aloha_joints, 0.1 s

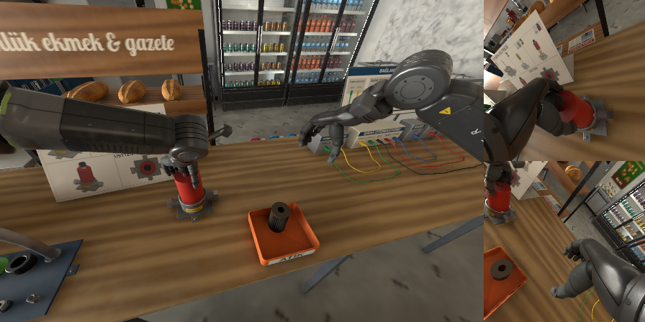R joints 109 63 -70 108 -90 80 -160, 509 -256 244, 0 0 -100, 90 45 0, 75, tips 15 2 125, 21 92 125, 4 92 126, -13 92 122, -28 94 108. L joints 133 20 -120 104 81 -82 115, 541 107 139, 0 1 -100, -81 -59 0, 68, tips 15 -7 125, 21 -90 125, 4 -90 125, -13 -85 122, -27 -86 109. Torso joints 170. Base. Camera 177 -11 499, 76 -9 -64, -11 -99 2
[2.316, 0.352, -2.087, 1.810, 1.420, -1.436, 2.014, 0.71, 0.015, -0.007, 0.125, 0.021, -0.090, 0.125, 0.004, -0.090, 0.125, -0.013, -0.085, 0.122, -0.027, -0.086, 0.109, 1.906, 1.102, -1.230, 1.888, -1.574, 1.391, -2.786, 0.78, 0.015, 0.002, 0.125, 0.021, 0.092, 0.125, 0.004, 0.092, 0.126, -0.013, 0.092, 0.122, -0.028, 0.094, 0.108, 0.170, 0.000, 0.000, 0.000]

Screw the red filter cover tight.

[2.323, 0.526, -2.081, 1.931, 1.287, -1.165, 1.595, 0.56, 0.017, -0.038, 0.120, 0.020, -0.069, 0.124, 0.005, -0.079, 0.124, -0.013, -0.085, 0.122, -0.027, -0.086, 0.109, 1.908, 1.103, -1.229, 1.887, -1.573, 1.392, -2.787, 0.79, 0.015, 0.001, 0.124, 0.021, 0.092, 0.125, 0.004, 0.092, 0.126, -0.012, 0.092, 0.122, -0.028, 0.094, 0.108, 0.169, 0.000, 0.000, 0.000]
